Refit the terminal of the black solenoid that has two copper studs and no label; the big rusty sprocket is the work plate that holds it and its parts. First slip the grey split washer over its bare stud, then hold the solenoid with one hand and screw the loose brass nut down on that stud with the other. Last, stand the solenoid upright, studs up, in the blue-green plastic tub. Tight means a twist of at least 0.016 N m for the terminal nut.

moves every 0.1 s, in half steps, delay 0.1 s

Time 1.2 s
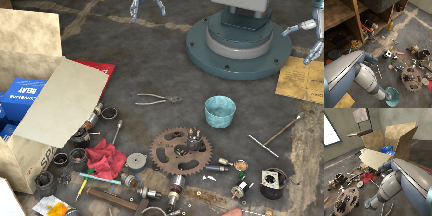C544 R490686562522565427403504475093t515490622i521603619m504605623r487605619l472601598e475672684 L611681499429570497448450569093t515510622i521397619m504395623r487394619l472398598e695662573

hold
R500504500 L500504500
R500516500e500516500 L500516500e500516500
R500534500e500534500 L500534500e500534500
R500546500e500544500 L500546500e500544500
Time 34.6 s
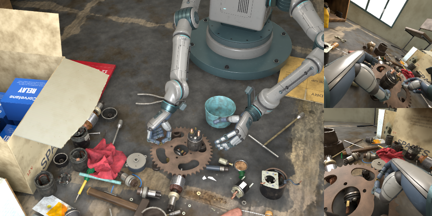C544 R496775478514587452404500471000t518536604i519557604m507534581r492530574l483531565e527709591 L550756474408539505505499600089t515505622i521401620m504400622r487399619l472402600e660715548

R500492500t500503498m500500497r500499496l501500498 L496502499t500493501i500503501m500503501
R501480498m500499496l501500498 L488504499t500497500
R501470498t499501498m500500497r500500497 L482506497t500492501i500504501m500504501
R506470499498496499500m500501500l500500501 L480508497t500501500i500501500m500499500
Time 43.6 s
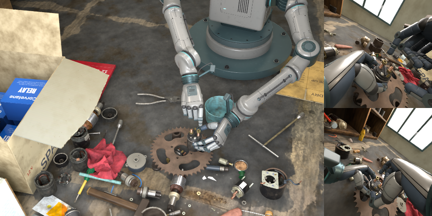C544 R533747484512598482500482402036t515510613i515585614m506537587r491531578l482532570e511682598 L531764474408539505505500600049t515487623i521423623m504423624r487425620l472429607e642723547

R505500511497488515500
R504500508497492510500
hold
R502500501
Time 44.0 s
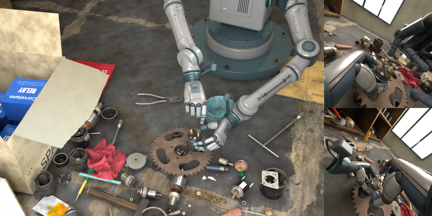C544 R533747486502598480510480402036t515510613i515585614m506537587r491531578l482532570e511678599 L531764474408539505505500600049t515487623i521423623m504423624r487425620l472429607e642723547

R500500500500500500500
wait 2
Rt501499501i500502502
Rt502494505i500508505
Rt502487507i500512505
Rt499484507i501514503
Rt499488504i501508501
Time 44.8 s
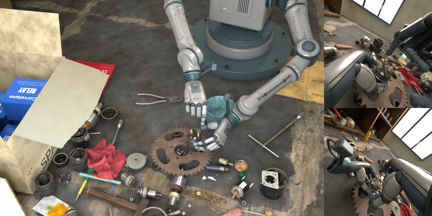C544 R533747486502598480510480402046t516503618i515593619m506537587r491531578l482532570e512678599 L531764474408539505505500600049t515487623i521423623m504423624r487425620l472429607e642723547

Rt501493501i500506499
Rt501497500i500503499
Rt499498500 Lt499467489m501513496r500506499
Rt499506500i500496501
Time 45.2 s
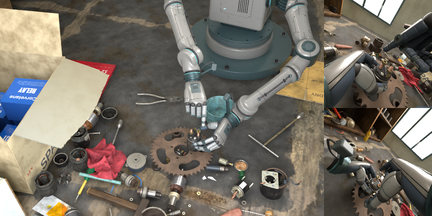C544 R533747486502598480510480402063t516491622i515603619m506537587r491531578l482532570e512678599 L531764474408539505505500600049t515487623i521423623m504423624r487425620l472429607e642723547

R502500497504500501500t499506500
R502502494510500503500
R504506491513500502500t500505500
R504506491514500501500
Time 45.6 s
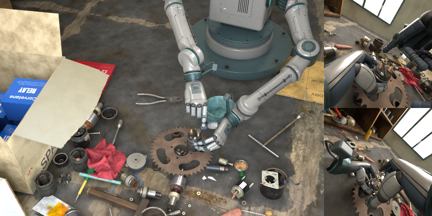C544 R534747485501599484510484402056t515496622i515599620m506537587r491531578l482532570e512680598 L531764474408539505505500600049t515487623i521423623m504423623r487425620l472429607e642723547

R503506492514500501500
R502506494512500501500t500502500i500502500
R502508494t500507500i500497501m500498497r500499497l501499498
R502508497504500501500t499500500i500500501m500500501r500501500l500500501
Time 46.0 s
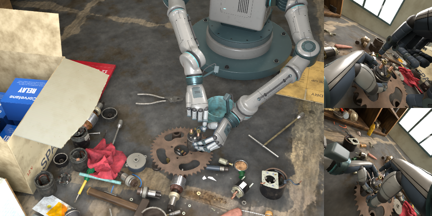C544 R535748484501600494510494401053t516500622i515599620m506537587r491531578l482532570e517686595 L531764474408539505505500600049t515487623i521423623m504423623r487425620l472429607e642723547

R501510498i500498501m500500501r500501500
R501512498502500501500i500498501r500500501
R498512499t500499500i500499500
R500512500t500505500i500496501m500500499r500499498l501500499
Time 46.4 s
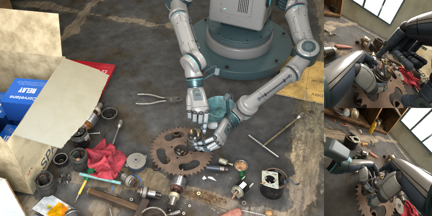C544 R535750483500600496510496401051t515501622i515597620m506536587r491532578l481532571e519688593 L531764474408539505505500600049t515487623i521423623m504423623r487425620l472429607e642723547

Rt500499500i500498501m500501500r500500499l501500500
R500504500t500499500m500501500
Rm500500501
hold
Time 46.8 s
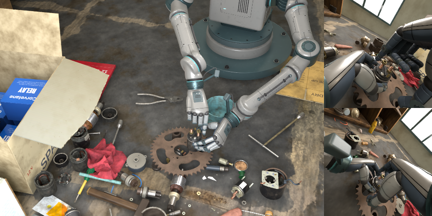C544 R535752483500600496510496401050t515501622i516594621m506537587r491531578l482532570e519689593 L531764474408539505505500600049t515487623i521423623m504423623r487425620l472429607e642723547

hold
R487502498
R475502494
R470502498
R475500504
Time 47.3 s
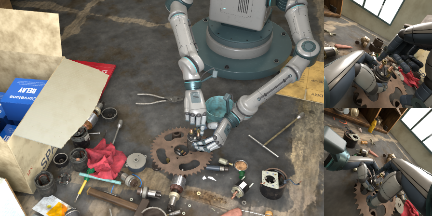C544 R532752483500600496510496401050t515500622i516595621m506536587r491531578l482532570e519690593 L531764474408539505505500600049t515487623i521423623m504423623r487425620l472429607e642723547

R480500510
R488500513
R493500517e473490513
R501500518
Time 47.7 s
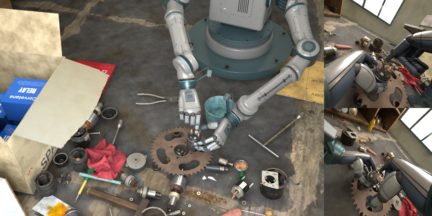C544 R528752484500600496510496401050t515500622i515596621m506536587r491531578l482532570e515689595 L531764474408539505505500600049t514487623i521423623m504422623r487425620l472429607e642723547

R509500519i500498501
R515498513
R520500507
R522500501
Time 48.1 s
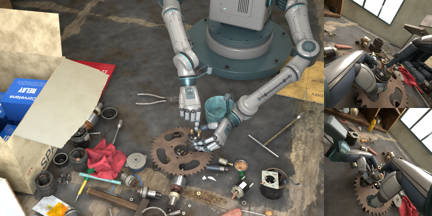C544 R529752488500600496510496401049t515500622i514593621m506536587r491531578l482532570e511686597 L531763474408539505505500600049t514487623i521423623m504422623r487425620l472429607e642723547

R519500494i501502500
R514500488i500503500
R507502483i500504499
R500502480i500505499
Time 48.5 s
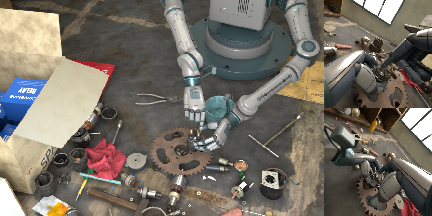C544 R533752487500600496510496401048t515500622i516591622m506536587r491531578l482532570e514686596 L531764474408539505505500600049t514486623i521422623m504422623r487425620l472429607e642723547

R491502481
R486502485i499503499
R480502493
R478500499i499500500
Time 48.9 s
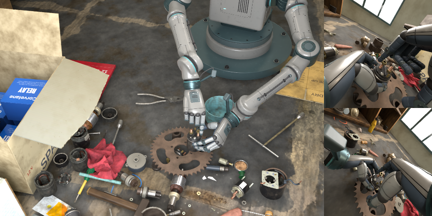C544 R532752483500600496510496401051t515500622i516596621m506536587r491531578l482532570e517690594 L531764474408539505505500600049t514486623i521422623m504422623r487425620l472429607e642722547

R481500506
R486502512i499498501
R493500517i500497501
R500498520
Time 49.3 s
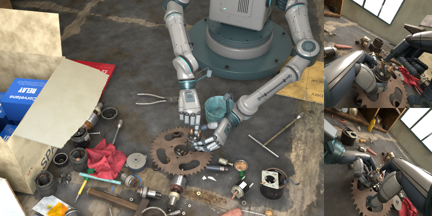C544 R528752484500600496510496401051t515500622i515597620m506536587r491531578l482532570e515690595 L531764474408539505505500600049t514486623i521422623m504422623r487425620l472429607e642723547

R510498517
R515500513
R520502507i501500500
R522502501
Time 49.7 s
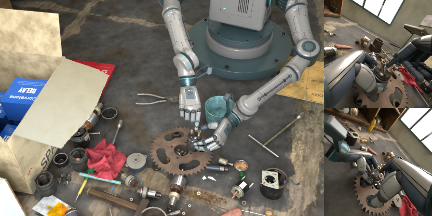C544 R529752488500600496509496401050t515500622i514594621m506536587r491531578l482532570e512685597 L531763474408539505505500600049t514487623i521422623m504422623r487425620l472429607e642723547

R522502494i502502500
R517502487
R507500483
R500502480i500504499
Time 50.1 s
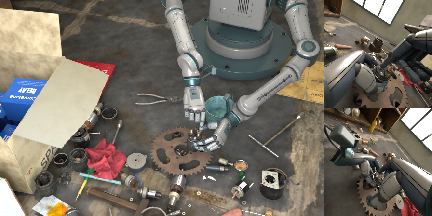C544 R533753487500600496510496401048t515500622i516592622m506536587r491531578l482532570e514685596 L531764474408539505505500600049t514486623i521422623m504422623r487425620l472429607e642723547

R491502481i500503499
R485502487
R480500493
R480502500i499500500
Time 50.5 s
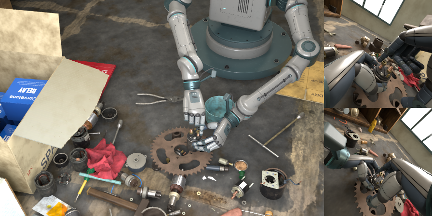C544 R532753483500600496510496401051t515500622i517596621m506536587r491531578l482532570e518690594 L531764474408539505505500600049t514486623i521422623m504422623r487425620l472429607e642722547

R481502506
R486500512
R493500517i499498501
R501500518i499497501
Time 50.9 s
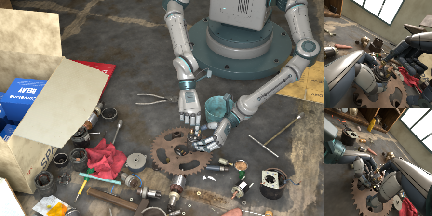C544 R528753485500600496510496401051t515500622i515597620m506536587r491531578l482532570e515690595 L531763474408539505505500600049t514486623i521422623m504422623r487425620l472429607e642723547

R510500517e482486511
R514498515i500498501
R517500507
R522500501 Lt501467489i500522496r501506499
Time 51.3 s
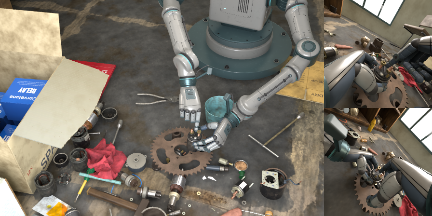C544 R529753488500600496510496401050t515500622i514594621m506536587r491531578l482532570e511686597 L531763474408539505505500600049t514486623i521422623m504422623r487425620l472429607e642723547

R520502493i501502500
R515500486i501502500
R507500483i501504499
R500502483i500505499
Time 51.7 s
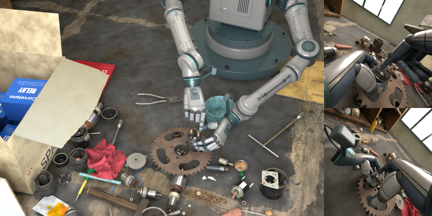C544 R533753487500600496510496401048t515500622i515591622m506536587r491531578l482532570e514686596 L531764474408539505505500600049t515486623i521422623m504422623r487425620l472429607e642723547

R498504489i500504499
R499500494
hold
hold
